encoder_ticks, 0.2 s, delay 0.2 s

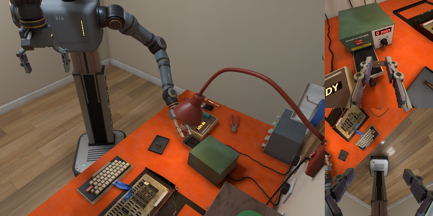R joints 106 -22 11 7 -116 25, 606 21 1327, 0 0 -100, 0 -100 0, 106. L joints -27 50 86 -14 -14 -109, 461 554 848, 78 28 -56, 30 -95 -5, 31. Torso joints 814. Camera 1295 290 1704, -77 12 -62, 13 99 4
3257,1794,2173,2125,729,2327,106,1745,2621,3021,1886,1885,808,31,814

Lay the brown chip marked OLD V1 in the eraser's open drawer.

3257,1794,2174,2125,728,2327,106,1846,2590,2990,2104,1673,709,26,814
